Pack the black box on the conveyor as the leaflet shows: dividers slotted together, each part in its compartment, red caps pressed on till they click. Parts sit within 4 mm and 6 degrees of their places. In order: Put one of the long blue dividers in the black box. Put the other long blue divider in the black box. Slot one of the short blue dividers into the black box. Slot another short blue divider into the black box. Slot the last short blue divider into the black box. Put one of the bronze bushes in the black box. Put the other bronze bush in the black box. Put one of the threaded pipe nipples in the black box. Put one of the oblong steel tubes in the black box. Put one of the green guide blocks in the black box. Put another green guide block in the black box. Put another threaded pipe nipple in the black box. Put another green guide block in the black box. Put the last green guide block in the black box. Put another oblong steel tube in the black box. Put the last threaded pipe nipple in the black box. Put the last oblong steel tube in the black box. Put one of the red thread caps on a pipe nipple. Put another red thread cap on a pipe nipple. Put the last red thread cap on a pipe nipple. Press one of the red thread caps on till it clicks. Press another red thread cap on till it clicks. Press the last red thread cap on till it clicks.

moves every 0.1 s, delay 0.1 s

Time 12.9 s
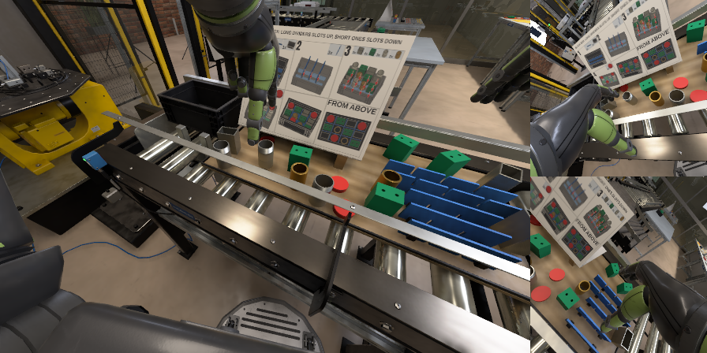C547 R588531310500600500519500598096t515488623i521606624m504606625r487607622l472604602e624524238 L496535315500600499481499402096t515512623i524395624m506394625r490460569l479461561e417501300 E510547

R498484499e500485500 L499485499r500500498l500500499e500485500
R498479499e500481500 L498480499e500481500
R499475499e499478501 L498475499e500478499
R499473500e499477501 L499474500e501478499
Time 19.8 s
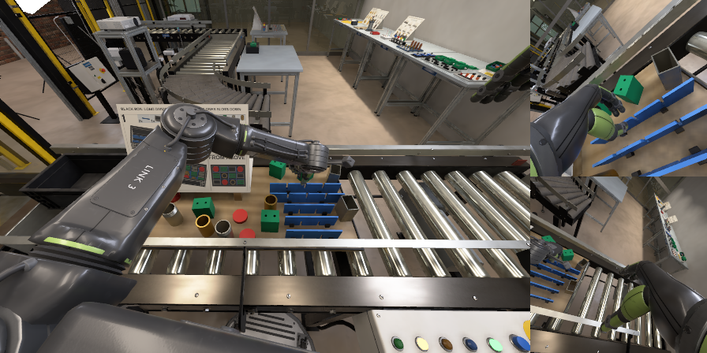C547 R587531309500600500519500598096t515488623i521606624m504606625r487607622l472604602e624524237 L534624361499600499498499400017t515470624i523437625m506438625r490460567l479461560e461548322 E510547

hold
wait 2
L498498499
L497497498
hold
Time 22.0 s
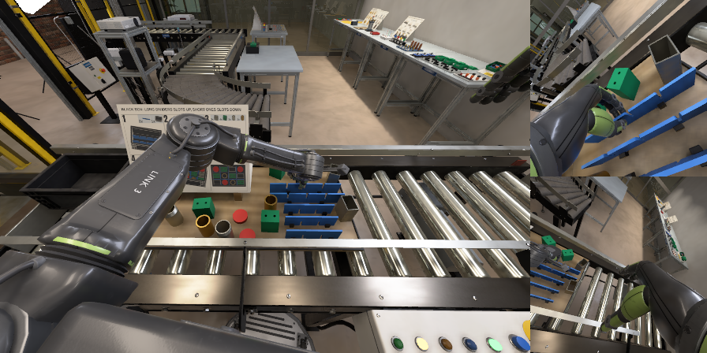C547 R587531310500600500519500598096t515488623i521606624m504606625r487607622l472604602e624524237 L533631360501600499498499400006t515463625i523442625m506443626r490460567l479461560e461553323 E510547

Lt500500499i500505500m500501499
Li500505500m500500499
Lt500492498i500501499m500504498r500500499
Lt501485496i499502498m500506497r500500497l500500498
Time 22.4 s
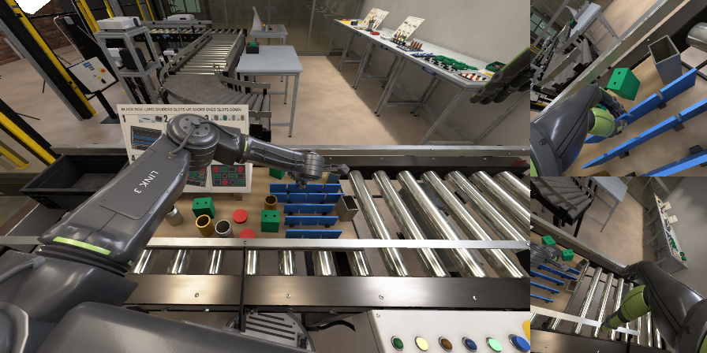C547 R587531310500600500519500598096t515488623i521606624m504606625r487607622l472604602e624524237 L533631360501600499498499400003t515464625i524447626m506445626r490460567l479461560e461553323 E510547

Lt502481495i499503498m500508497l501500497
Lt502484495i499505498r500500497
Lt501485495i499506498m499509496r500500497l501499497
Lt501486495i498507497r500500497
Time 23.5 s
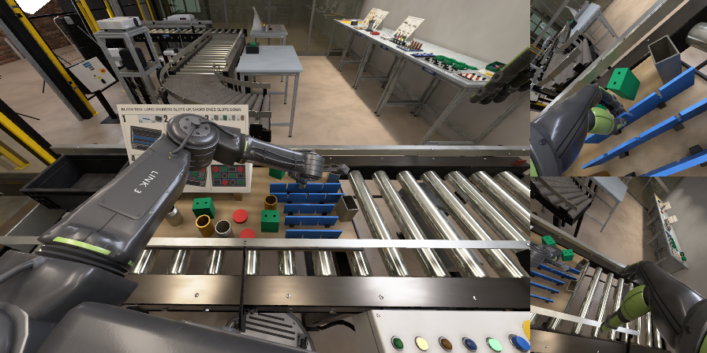C547 R587531310500600500519500598096t515488623i521606624m504606625r487607622l472604602e624524237 L533631360500600499498499400000t515460625i523445625m507446626r490459558l479460553e461553323 E510547

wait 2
L499498499m499510495r500498499
L499495499
L499485499
L498474499e498484500
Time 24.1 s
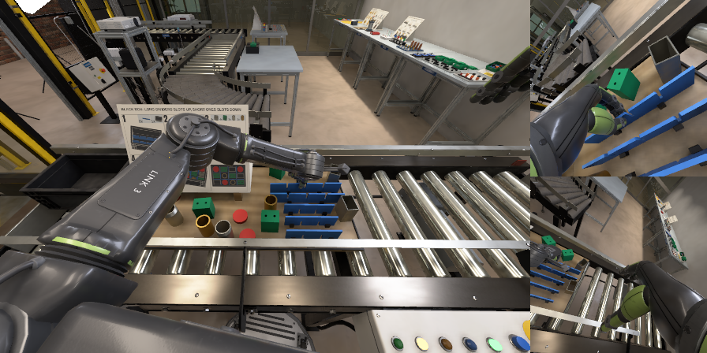C547 R587532310500600500519500598096t515488623i521606624m504606625r487607622l472604602e624524237 L533630360500600499498499400000t515460625i523445625m507446626r490457556l478459551e461553323 E510547

L498461499500499500500e496476499
L497453499499499500500e493473498
L494453496496500500500e490474498
L489460493493501500500
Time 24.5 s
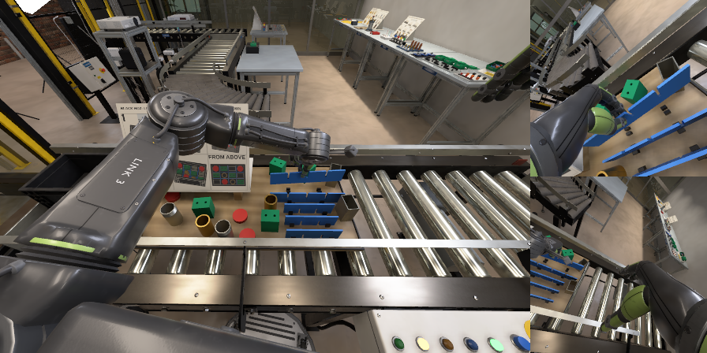C547 R587531310500600500519500598096t515488623i521606624m504606625r487607622l472604602e624524237 L532612360501600498498498400000t516461625i524445625m507446626r490457556l478459551e459542322 E510547

L482468489489501500500
L477475485484501500500
L474479483482501500500
L473480482482501501500
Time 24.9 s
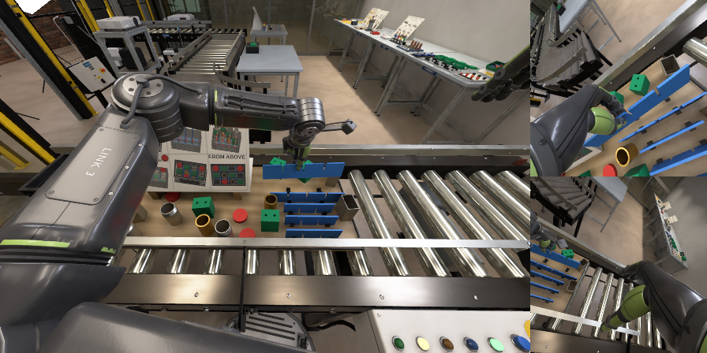C547 R587531310500600500519500598096t515488623i521606624m504606625r487607622l472604602e624524238 L525599355500598480497480402000t516461625i524445625m507446626r490457556l478459551e450535322 E510547

L473481482482501501500
L476483483483501500500
L481487487487501500500
L487492492492501500500
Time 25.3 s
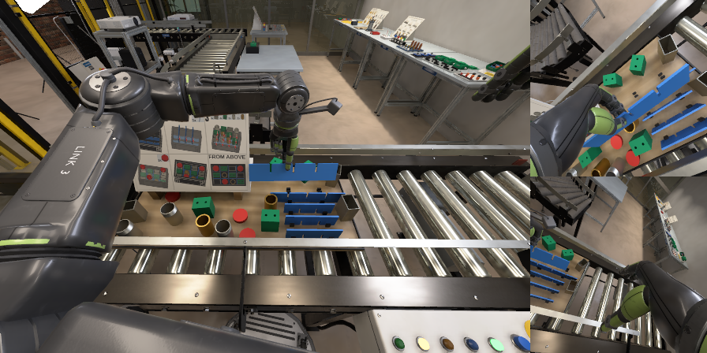C547 R587531310500600500519500598096t515488623i521606624m504606625r487607622l472604602e624524237 L515591347499590457495457410000t516461625i524445625m507446626r490457556l478459551e440534322 E510547

L493496496496501500500
L498498498498500500500
hold
hold
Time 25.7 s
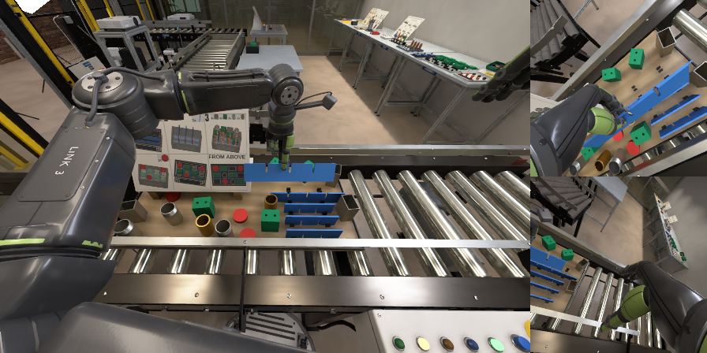C547 R587531310500600500519500598096t515488623i521606624m504606625r487607622l472604602e624524237 L513590345499588452494452413000t516461625i524445625m507446626r490457556l478459551e438534322 E510547

B500501500
B499508500
B496522500
B494537500
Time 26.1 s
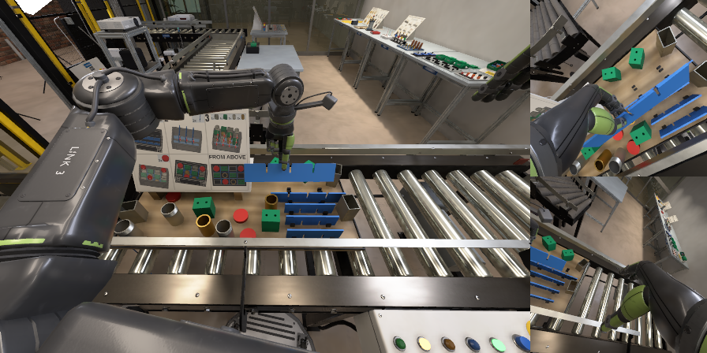C547 R587531310500600500519500598096t515488623i521606624m504606625r487607622l472604602e623524238 L512590345498588452494452413000t516461625i524445625m507446626r490457556l478459551e437534322 E510547

B492547500
B492554500
B491556500
B492551499
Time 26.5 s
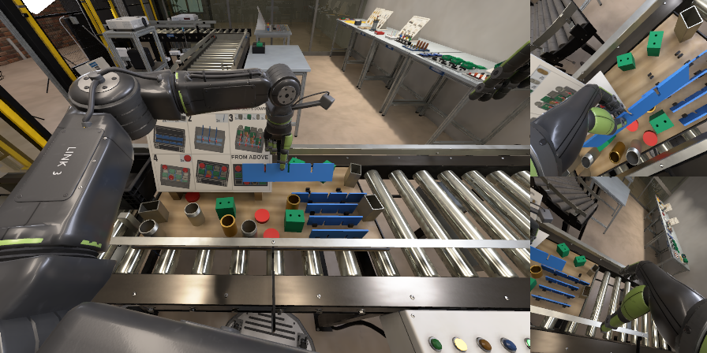C547 R586530310501600500519500598096t515488623i521606624m504606625r487607622l472604602e627523238 L511590345499588452494452413000t516461625i524445625m507446626r490457556l478459551e440534322 E510547

B494540499
B496527500
B498513500
hold
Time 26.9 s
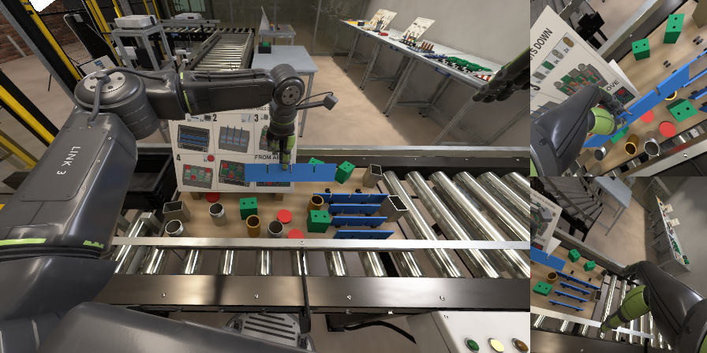C547 R588530310501600500519500598096t515488623i521606624m504606625r487607622l472604602e627524237 L514590345499588452494452413000t516461625i524445625m507446626r490457556l478459551e442534322 E510547

hold
hold
hold
hold
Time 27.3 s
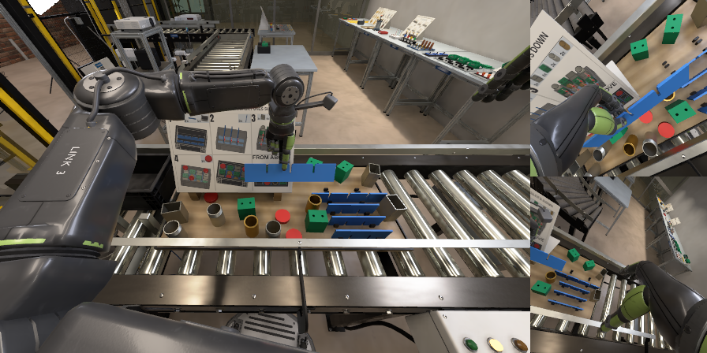C547 R587531310500600500519500598096t515488623i521606624m504606625r487607622l472604602e623524237 L512590345498588452495452413000t516461625i524445625m507446626r490457556l478459551e437534322 E510547

hold
hold
hold
R500499499 L492499499
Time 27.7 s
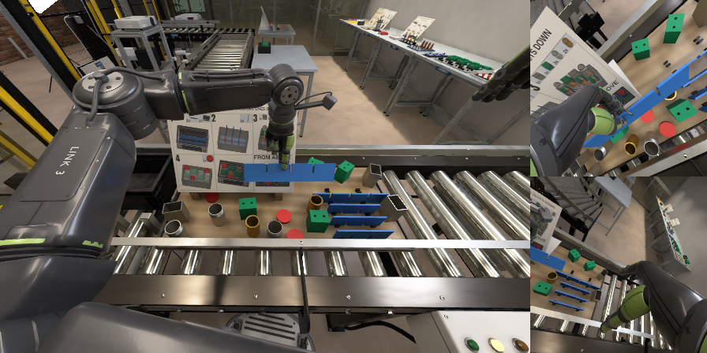C547 R587530310501600500519500598096t515488623i521606624m504606625r487607622l472604602e624524237 L513590345499588452494452413000t516461625i524445625m507446626r490457556l478459551e439534322 E510547

L481499499
L466499499500501500500
L454499499500502500500t500486495i499506498m498510494
L447498499500502500500
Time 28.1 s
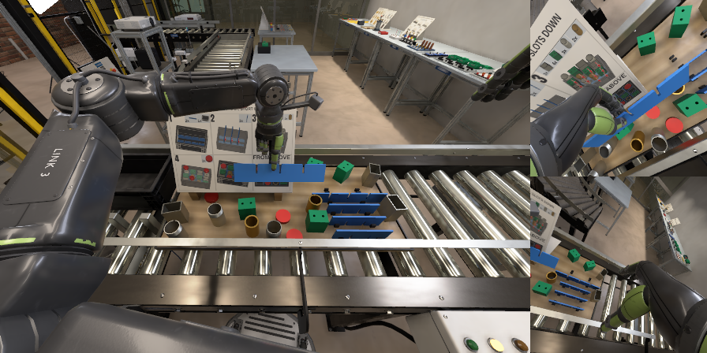C547 R587531310500600500519500598096t515488623i521606624m504606625r487607622l472604602e623524238 L505590345498588452494452413000t516461625i524445625m507446626r490457556l478459551e430534322 E510547

L445498499500502500500e455503486
L445499499499502500500m500509496e456502483
L446499499499503500500e458502480
L446499499
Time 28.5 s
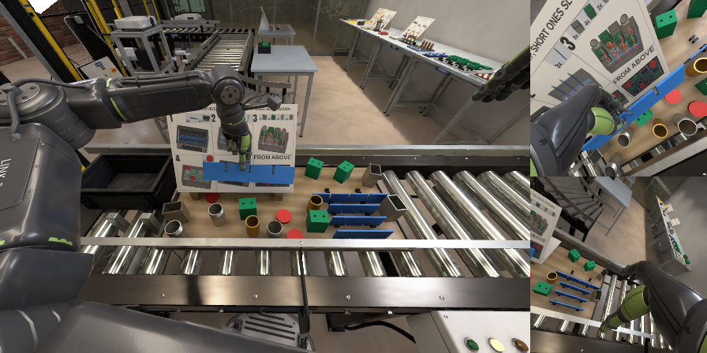C547 R587531310500600500519500598096t515488623i521606624m504606625r487607622l472604602e624524237 L480590346497588452491452413000t516461625i524444626m505447625r490457556l478459551e411536316 E510547

L445499499500502500500
L445499500500502500500
L445499499500502501500
L446499499499502501500
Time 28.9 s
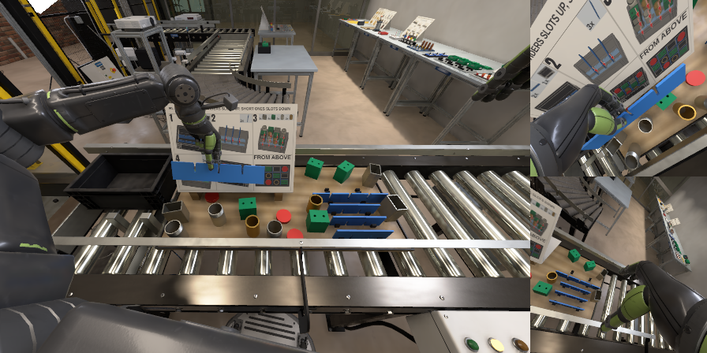C547 R587530310500600500519500598096t515488623i521606624m504606625r487607622l472604602e624524238 L457590346495588453488452413000t516461625i524444626m506447625r490457556l478459551e394539306 E510547

L446498499499503500500
L446499499e476506473
L445499499500502501500e479506474
L446499499500502501500e482505475
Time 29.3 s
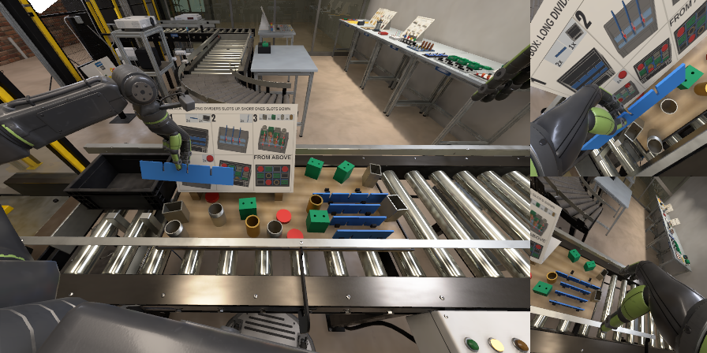C547 R587530310500600500519500598096t515488623i521606624m504606625r487607622l472604602e624524238 L433590347494588452485452414000t516461625i524444626m506447625r490457556l478459551e382543294 E510547

L446499499500502500500
L446498499500502500500
L446498499500503501500
L446499499
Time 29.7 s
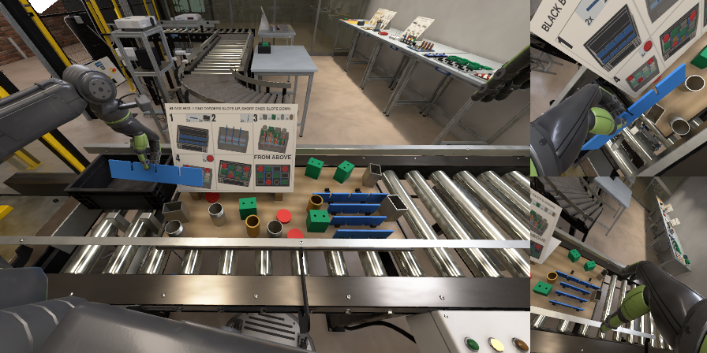C547 R587530310500600500519500598096t515488623i521606624m504606625r487607622l472604602e624524238 L413590347493588452483452414000t516461625i524444626m506447625r490457556l478459551e375545284 E510547

L447499500501502501500
L451500504503502500500
L455502510506502499500
L462505519510502498500
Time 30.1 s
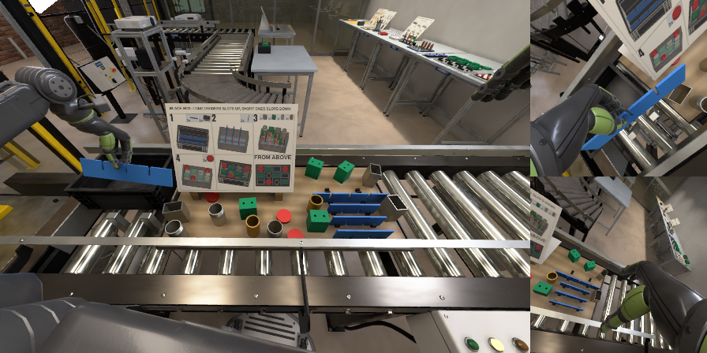C547 R587530310500600500519500598096t515488623i521606624m504606625r487607622l472604602e625524238 L388590349491589455480455413000t516461625i524444626m506447625r490457556l478459551e372548278 E510547

L468507527514502497500
L472508532517502497500t499487495
L473509533519502497500
L475509532519502496500
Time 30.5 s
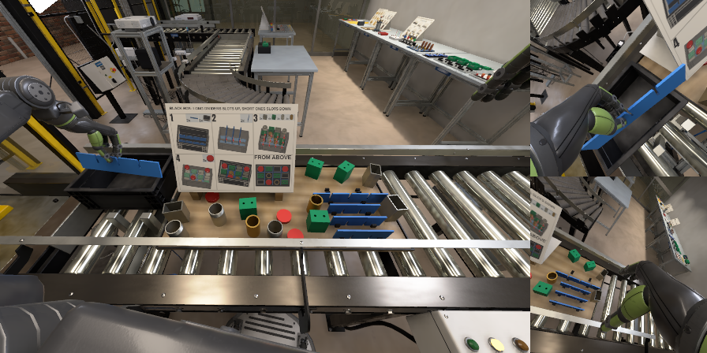C547 R587530310501600500519500598096t515488623i521606624m504606625r487607622l472604602e625524238 L374594362495597475475474407000t515461625i524445625m506447625r490457556l478459551e372549278 E510547

L477508530517502496500
L483506523513501498500e505500509
L490503515509500499500
L496499507
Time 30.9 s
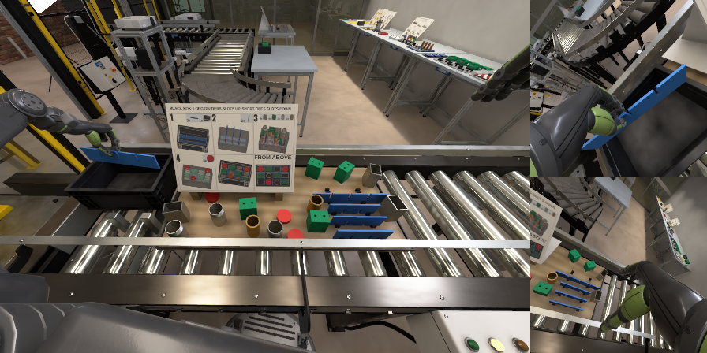C547 R587530310501600500519500598096t515488623i521606624m504606625r487607622l472604602e625524238 L365599375500600495473495404000t515461625i524445625m506447625r490457556l478459551e374551281 E510547

L500499501502500500500
L502498499
hold
hold
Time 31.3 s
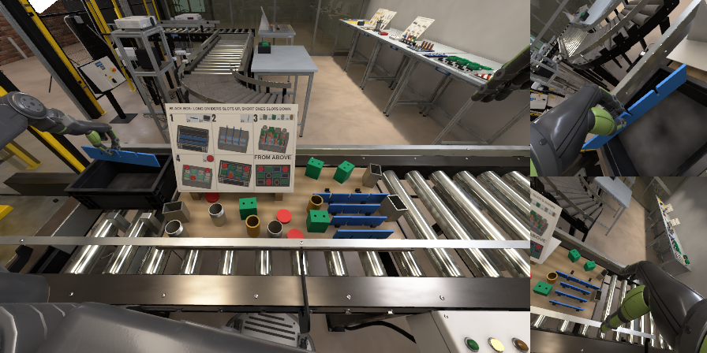C547 R587530310501600500519500598096t515488623i521606624m504606625r487607622l472604602e625524238 L365599376500600498473498404000t515461625i524445625m506447625r490457556l478459551e374551282 E510547

L502499500501503499500
L503501500501506498500
L503507499501507498500
L503512499501506498500
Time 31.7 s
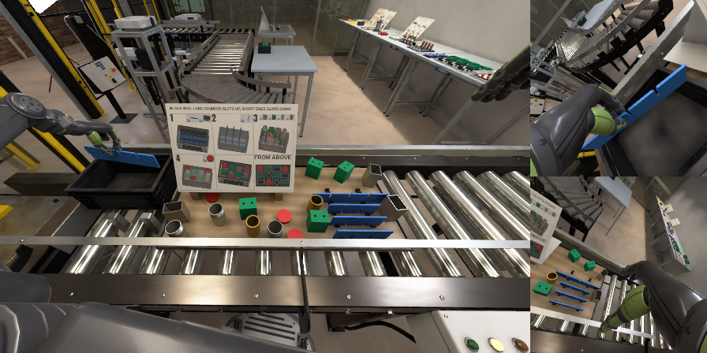C547 R587530310501600500519500598096t515488623i521606624m504606625r487607622l472604602e625524238 L365600376502600499467500405000t515461625i524445625m506447625r490457556l478459551e374551283 E510547

L502517498501500499500
L502519497500492499500
L501521496500487499500
L500523496500486500500
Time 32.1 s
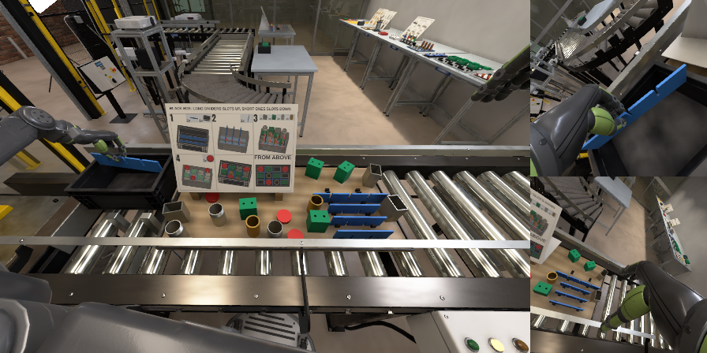C547 R587530310501600500519500598096t515488623i521606624m504606625r487607622l472604602e625524238 L366608376504600500472501404000t515462625i524445625m506447625r490457556l478459551e374553282 E510547

L501530497500489500500
L501533498501493500500
L502533498
L501527499
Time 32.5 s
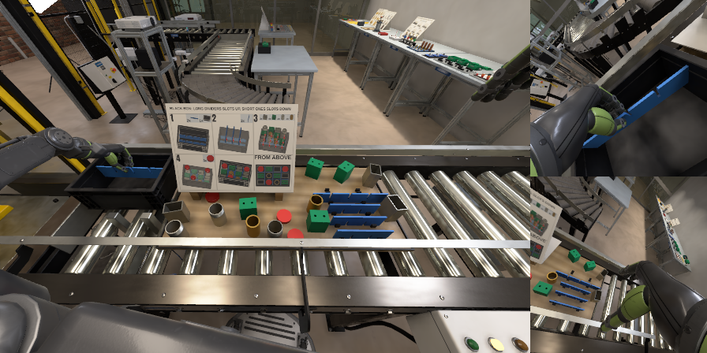C547 R587530310501600500519500598096t515488623i521606624m504606625r487607622l472604602e625524238 L366619376504600500485501401000t515462625i524445625m506447625r490457556l478459551e373556280 E510547

L501517499
L501507499
L501501498
L501499499
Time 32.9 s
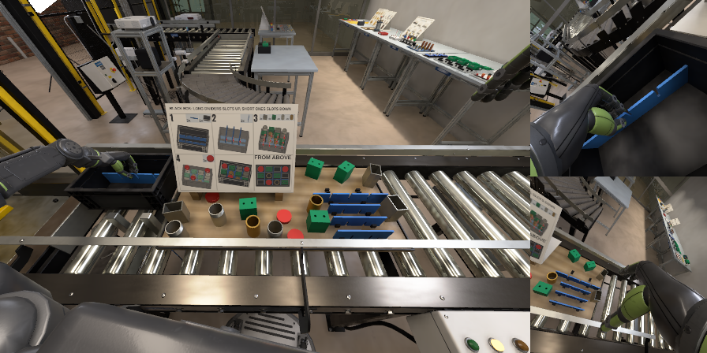C547 R587530310501600500519500598096t515488623i521606624m504606625r487607622l472604602e625524238 L366628375504600501486501401000t515462625i524445625m506447625r490457556l478459551e374558282 E510547

hold
hold
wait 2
L502497499
L503497498
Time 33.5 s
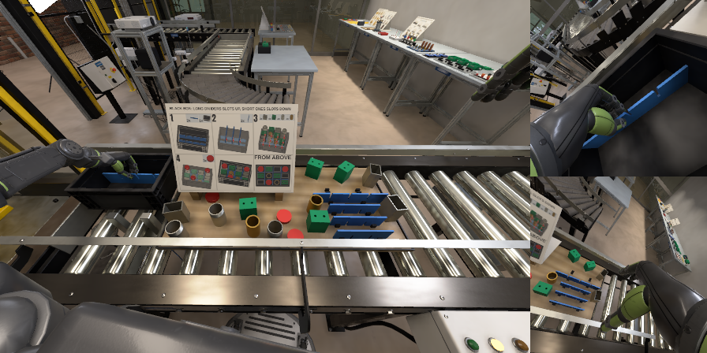C547 R587530310501600500519500598096t515488623i521606624m504606625r487607622l472604602e625524238 L366628376504600501486501401000t515462625i524445625m506447625r490457556l478459551e374558282 E510547

hold
hold
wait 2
L501499500
L501500501499499500500
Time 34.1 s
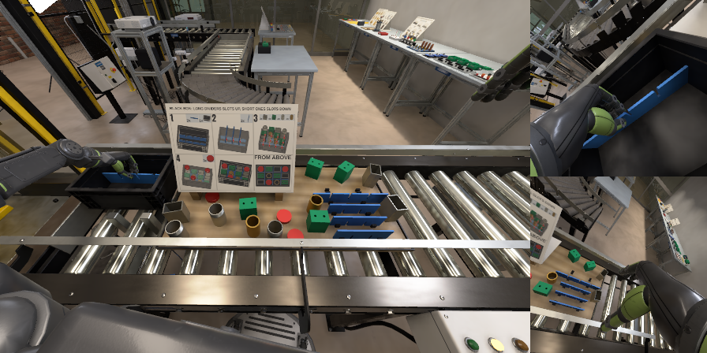C547 R587530310501600500519500598096t515488623i521606624m504606625r487607622l472604602e625524238 L366628375504600501486501401000t515462625i524445625m506447625r490457556l478459551e374558281 E510547

L501500501
L501500500500499500500
L501501499
L501500499
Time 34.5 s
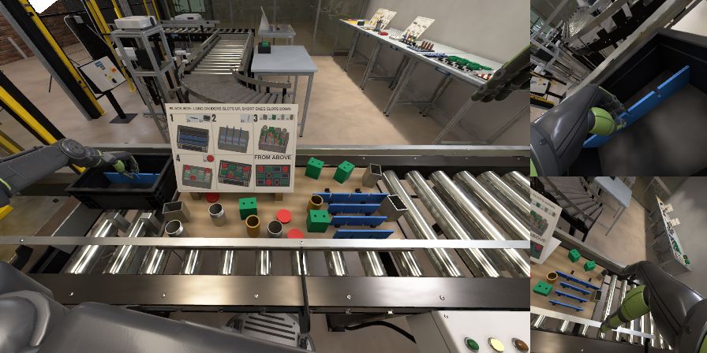C547 R587530310501600500519500598096t515488623i521606624m504606625r487607622l472604602e625524238 L366629376504600500487500401000t515462625i524445625m506447625r490457556l478459551e374558283 E510547

L501499499t500489497i499504498m500506497
L501499499t500496499i500502499m500502499
Lt500501500i500499500m500499500
Lt500503500i500497500m500497500
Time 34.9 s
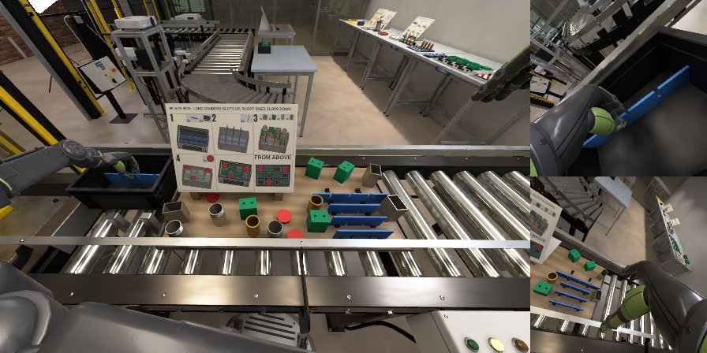C547 R587530310501600500519500598096t515488623i521606624m504606625r487607622l472604602e625524238 L366630376504600500487501401001t515462625i524445625m506447625r490457556l478459551e374559283 E510547

Lt500505500i500495500m500495500
Lt500508499i500491500m500490499r500502504l500500503
Lt500505499i500494500m500492500l500501503
Li500497500m500495500r500502507l501502506
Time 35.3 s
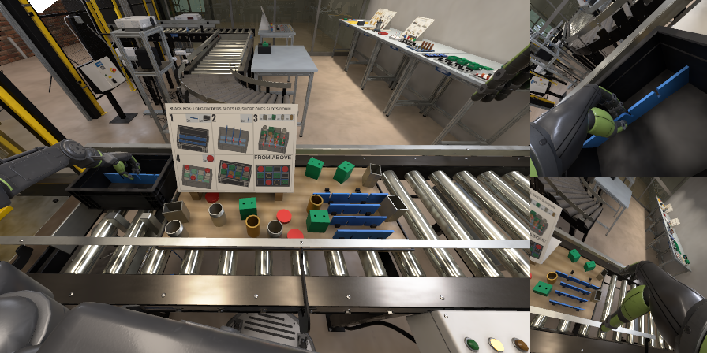C547 R587530310501600500519500598096t515488623i521606624m504606625r487607622l472604602e625524238 L366630376504600500487501401011t515467625i524440625m506442625r490457556l478459551e374559283 E510547

Ll500501504
Lr500500504l500500503
Lr500500502l500500502
Lr500500502
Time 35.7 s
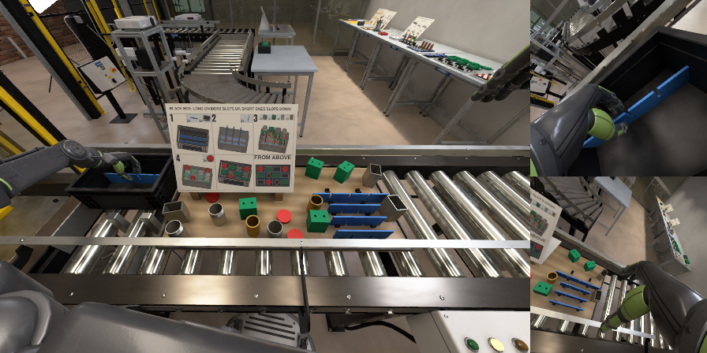C547 R587530310501600500519500598096t515488623i521606624m504606625r487607622l472604602e625524238 L366630376504600500487501401018t515470624i524437625m506437625r490459563l478460557e374559283 E510547

Lt500499500r500500502
L501497499l501500501
L501490499
L501481499l500500501
L501467499e496488494
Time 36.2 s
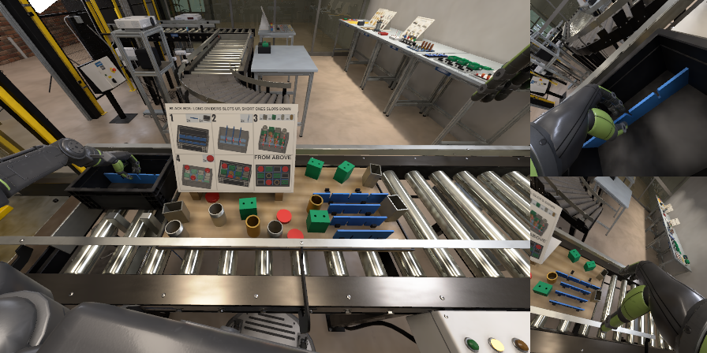C547 R587530310501600500519500598096t515488623i521606624m504606625r487607622l472604602e625524238 L366627376504600500487501401017t515469624i524437625m506437625r490459566l479460559e374558282 E510547

L502456498500499500500e495487493
L509455494499499500500e494489489
L517464488497499500500e494493487
L529475482495498500500e494495485
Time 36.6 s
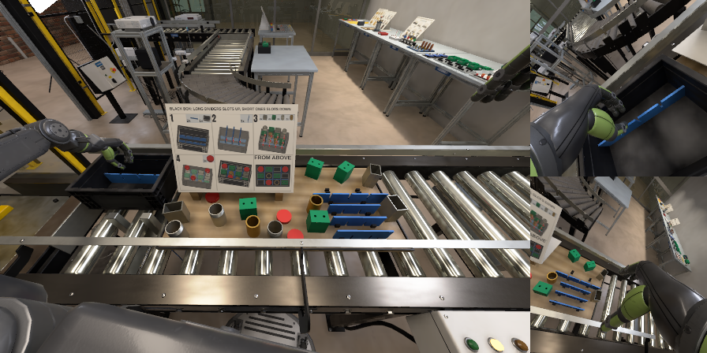C547 R587531310501600500519500598096t515488623i521606624m504606625r487607622l472604602e625524238 L369611374504600499488500401017t515469624i524437625m506437625r490459566l478460559e372554278 E510547

L540485476493498500500
L546491473493498500500
L546494471492497500500
L547494471492497500500
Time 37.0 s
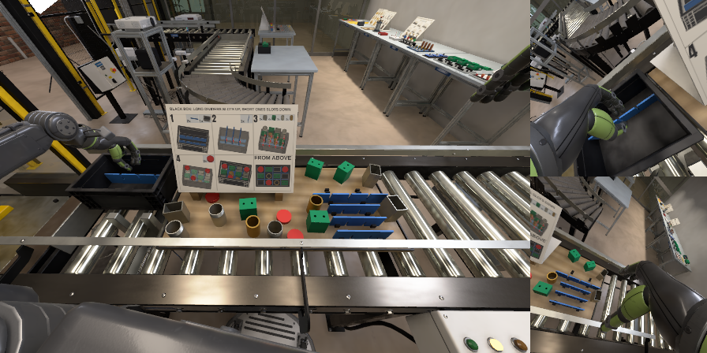C547 R587531310501600500519500598096t515488623i521606624m504606625r487607622l472604602e625524238 L385606364503599490491490401017t515469624i524437625m506437625r490459566l478460559e369553271 E510547

L547494471492497499500
L548494471492497499500
L547495471492497500500
L547495471492498500500
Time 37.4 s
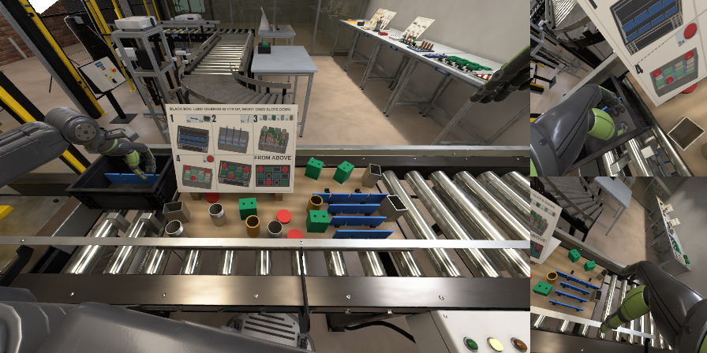C547 R587531310501600500519500598096t515488623i521606624m504606625r487607622l472604602e625524238 L404604351504598479496479402017t515469624i524437625m506437625r490459566l478460559e368553269 E510547

L547495470491498499500
L547494470491497499500
Re499500500 L546494471492497500500e507493518
L547494471492498500500e509490522
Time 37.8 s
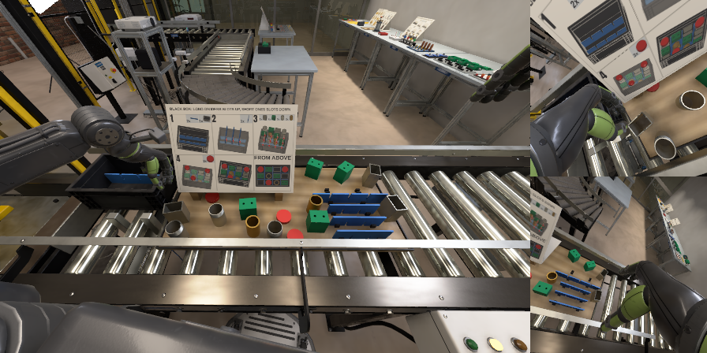C547 R587531310501600500519500598096t515488623i521606624m504606625r487607622l472604602e625524238 L424602338504595468500468405017t515469624i524437625m506437625r490459566l478460559e369552273 E510547

L546494471492497500500
L545495471492497500500
L540496474493498500500
L531496480494498500500
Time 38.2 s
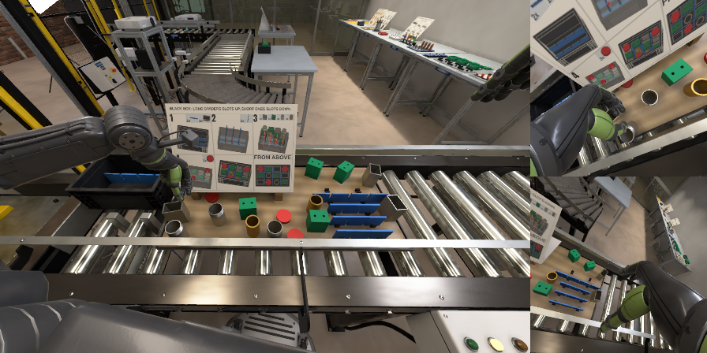C547 R587530310500600500519500598096t515488623i521606624m504606625r487607622l472604602e624524238 L443599325505591458504458410017t515469624i524437625m506437625r490459566l478460559e374548283 E510547

L520497487496499499500
L509498493498500499500
L502499497
hold
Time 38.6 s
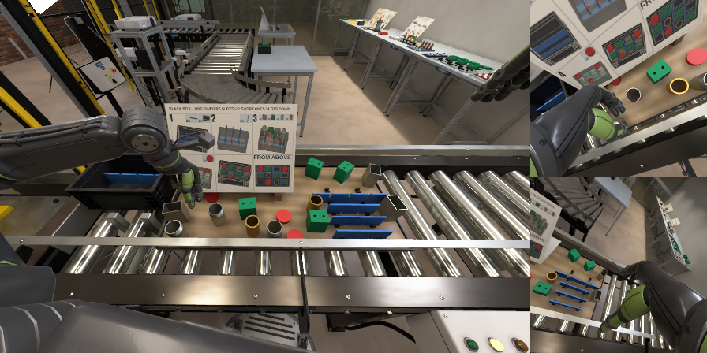C547 R587531310500600500519500598096t515488623i521606624m504606625r487607622l472604602e624524238 L450599321506588454505453412017t515469624i524437625m506437625r490459566l478460559e378546289 E510547

hold
hold
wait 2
L499500500
hold
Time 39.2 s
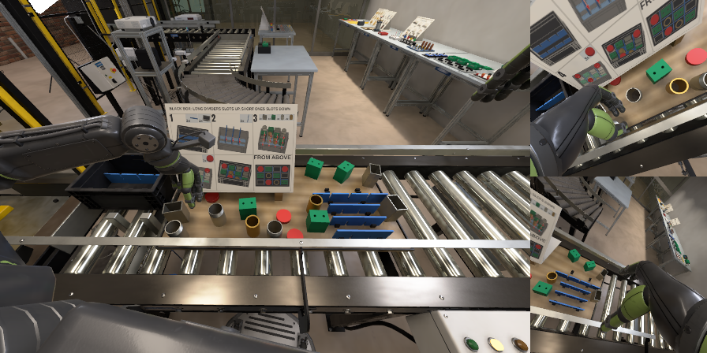C547 R587531310500600500519500598096t515488623i521606624m504606625r487607622l472604602e624524238 L450599321506588453505453412017t515469624i524437625m506437625r490459566l478460559e378546289 E510547

hold
hold
B500498495
B501492482
B502483464
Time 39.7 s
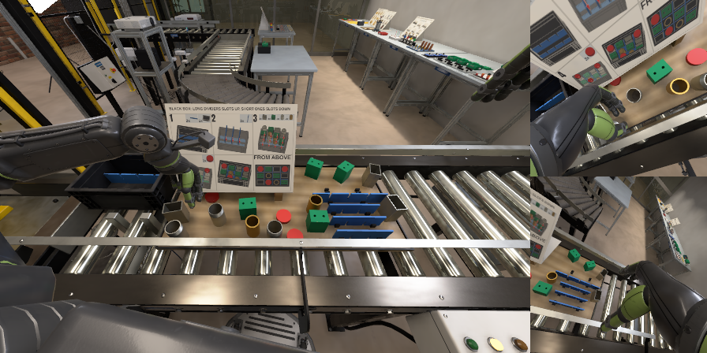C547 R587530310501600500519500598096t515488623i521606624m504606625r487607622l472604602e625524238 L450599321506588453505453412017t515469624i524437625m506437625r490459566l478460559e378546289 E510547

B503475448
L506498498500500501500 B503472441
B502472441
B502476449
